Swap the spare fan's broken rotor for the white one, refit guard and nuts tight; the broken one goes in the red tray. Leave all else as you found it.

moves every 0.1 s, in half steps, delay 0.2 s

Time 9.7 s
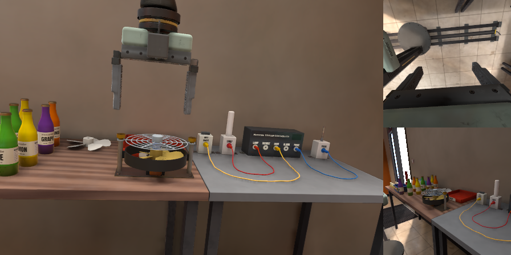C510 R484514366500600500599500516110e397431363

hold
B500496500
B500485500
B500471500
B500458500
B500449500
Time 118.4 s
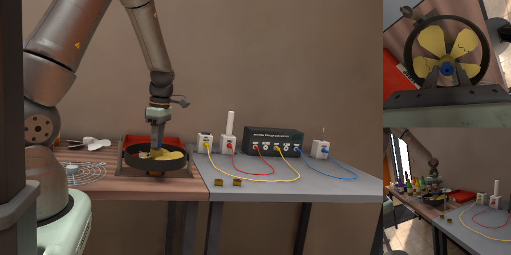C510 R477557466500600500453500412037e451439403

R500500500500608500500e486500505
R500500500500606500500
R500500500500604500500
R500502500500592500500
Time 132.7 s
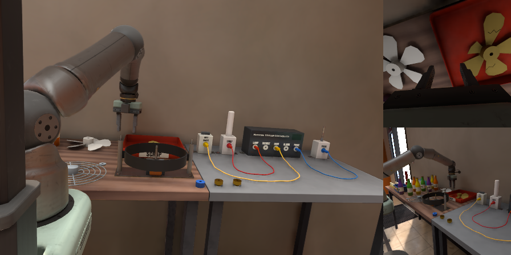C510 R430562532500600500600500499056e447478447

R395502496500482500500e455510514
R400506497500484500500
R419510495500486500500
R446516498500490500500
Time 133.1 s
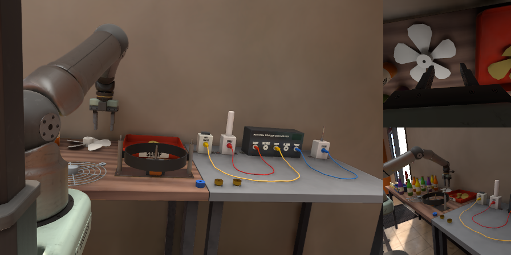C510 R406562531500600500599500514056e436480450

R474516499
R490508500
hold
hold
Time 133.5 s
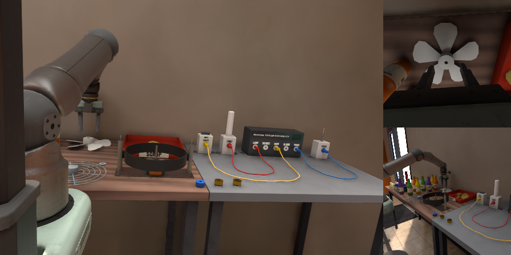C510 R396565531501600500598499519056e432482452

hold
R502518499
R502534499501500502500
R500538500
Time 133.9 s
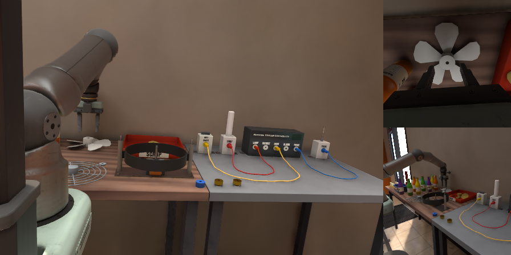C510 R396567531500600500598500519056e432482452

R500532500
R499524498
R500516500
R500510500
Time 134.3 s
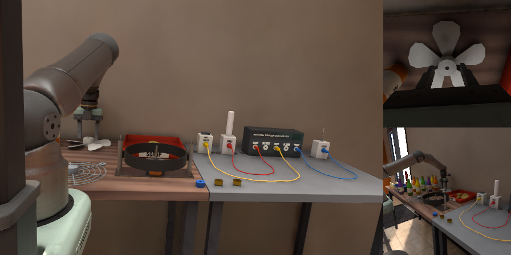C510 R396574530500600500598500519056e432485453

R500508500
hold
hold
R500500500500500500460
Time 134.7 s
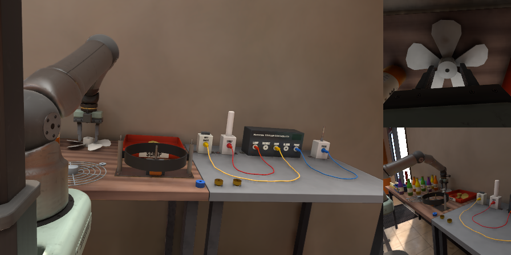C510 R396576530500600500598500519056e432486453

R500500500500500500460
R500500500500500500460
R500500500500500500490
R500500500500500500490
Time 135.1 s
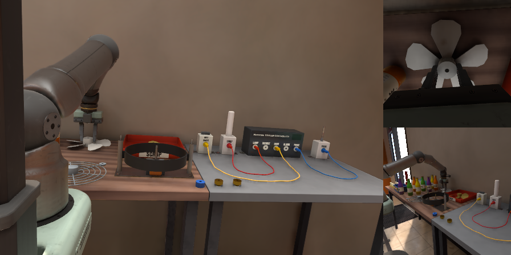C510 R396576530500600501598500519039e432486453

R500500500500500500490
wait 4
R500480500
R500456500
R500426500
R500406500e501468484
R500392500e501468484
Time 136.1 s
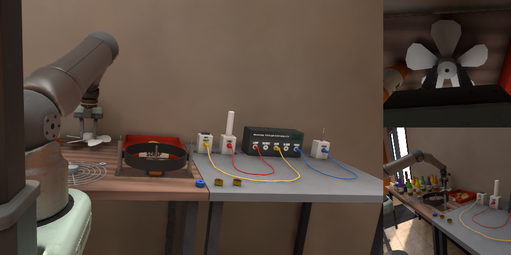C510 R396566530500600501598500519039e432481451

R504390499
R518400487498502501500
R536416471498506501500
R561450452500512500500
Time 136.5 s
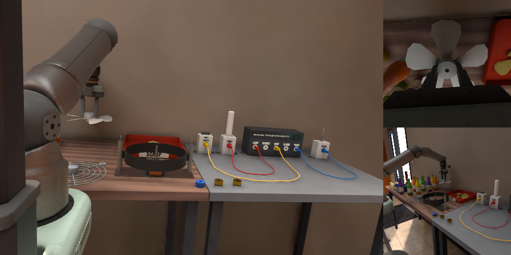C510 R397543529499600500598501519039e433473446

R579484436499514498500
R589498429499516498500
R589502429498516501500
R589502429498516501500e549452431
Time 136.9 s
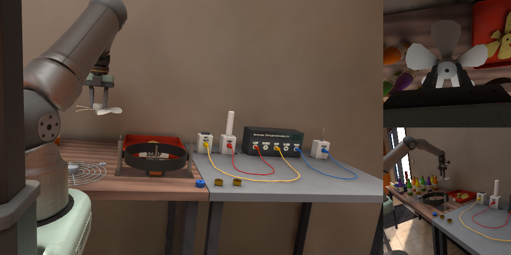C510 R411536518500600500600500510039e441462437

R589502431500516500500e541458432
R587500430500516500500
R589500429499514498500
R590502430497516500500
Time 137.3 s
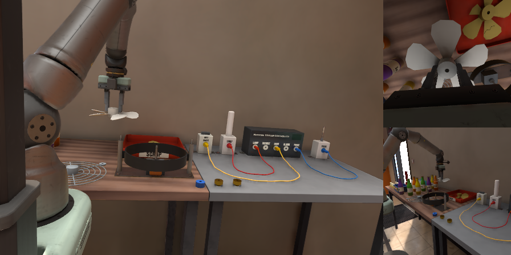C510 R434537500499600501600501496039e453448417

R589502431498516501500
R587502430500516500500
R587500430499516498500
R589500431499516498500
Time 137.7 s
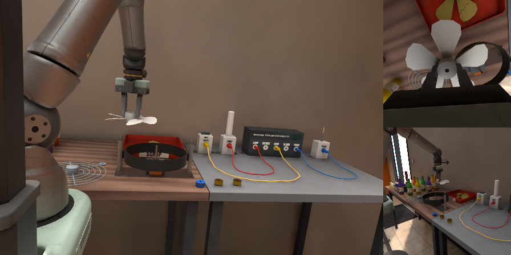C510 R454537485499600501599501483039e455441402

R587506433500514500500e507486452
R575526439500512500500
R558546454500510500500
R531550474497506500500
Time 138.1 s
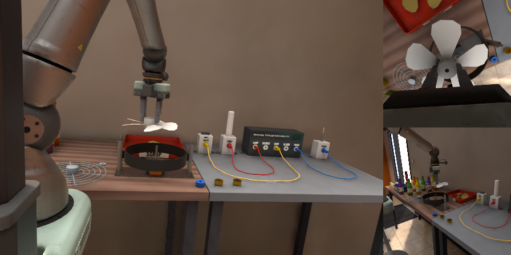C510 R473540470500600501596501473039e456437392

R510544490
R500524500
R500506500
hold
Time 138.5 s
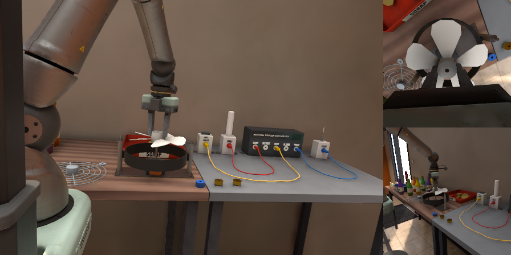C510 R477549466500600499595500470039e460439394

hold
R499506498
R499510498503500500500
R499512498
R500512500
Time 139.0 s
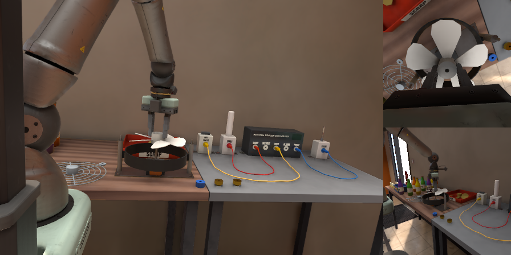C510 R477550466500600500595500470039e460439394

R500510500
R500506500
hold
R500502500
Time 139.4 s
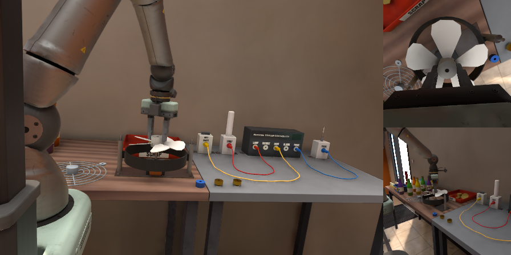C510 R477552466500600501595501470039e461440395

hold
hold
R500514500
R500528500
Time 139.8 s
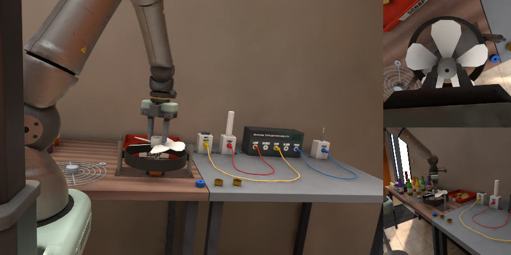C510 R477553466500600501595501470039e461440395

R500534500
R500534500
R500528500
R500518500
